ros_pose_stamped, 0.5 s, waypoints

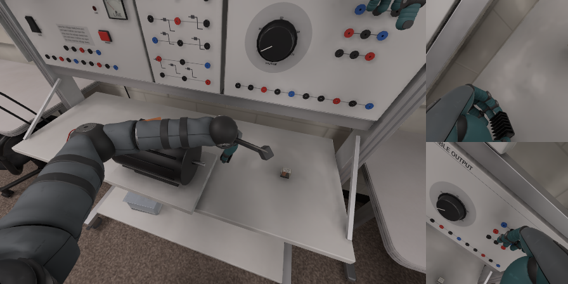R 505 -114 1274, 0 0 -100, 100 0 0, 96, tips 15 -12 123, 21 106 124, 4 106 125, -13 107 122, -28 104 102. L 505 100 881, 2 17 -98, -99 11 0, 35, tips 15 -22 124, 21 -72 125, 4 -73 125, -12 -67 122, -27 -69 109. Camera 133 26 1324, 66 22 -72, 31 -95 0
right_pose: {position: {x: 0.5054, y: -0.1140, z: 1.2741}, orientation: {x: -0.707, y: -0.707, z: 0.001, w: 0.000}}
right_gripper: {position: 0.0960}
right_thumb: {thumb_x: 0.0149, thumb_y: -0.0120, thumb_z: 0.1231}
right_index: {index_x: 0.0211, index_y: 0.1056, index_z: 0.1242}
right_middle: {middle_x: 0.0039, middle_y: 0.1063, middle_z: 0.1253}
right_ring: {ring_x: -0.0126, ring_y: 0.1067, ring_z: 0.1216}
right_little: {little_x: -0.0282, little_y: 0.1043, little_z: 0.1022}
left_pose: {position: {x: 0.5048, y: 0.1004, z: 0.8808}, orientation: {x: -0.663, y: 0.744, z: 0.060, w: 0.064}}
left_gripper: {position: 0.0352}
left_thumb: {thumb_x: 0.0154, thumb_y: -0.0221, thumb_z: 0.1239}
left_index: {index_x: 0.0214, index_y: -0.0719, index_z: 0.1252}
left_middle: {middle_x: 0.0040, middle_y: -0.0727, middle_z: 0.1250}
left_ring: {ring_x: -0.0120, ring_y: -0.0674, ring_z: 0.1216}
left_little: {little_x: -0.0273, little_y: -0.0689, little_z: 0.1092}

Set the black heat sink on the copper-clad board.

right_pose: {position: {x: 0.5054, y: -0.1139, z: 1.2742}, orientation: {x: -0.707, y: -0.707, z: 0.001, w: 0.000}}
left_pose: {position: {x: 0.4754, y: 0.1650, z: 1.0273}, orientation: {x: -0.618, y: 0.781, z: 0.055, w: 0.070}}
left_gripper: {position: 0.0202}
left_thumb: {thumb_x: 0.0165, thumb_y: -0.0366, thumb_z: 0.1205}
left_index: {index_x: 0.0210, index_y: -0.0612, index_z: 0.1230}
left_middle: {middle_x: 0.0041, middle_y: -0.0678, middle_z: 0.1237}
left_ring: {ring_x: -0.0121, ring_y: -0.0673, ring_z: 0.1216}
left_little: {little_x: -0.0273, little_y: -0.0687, little_z: 0.1092}
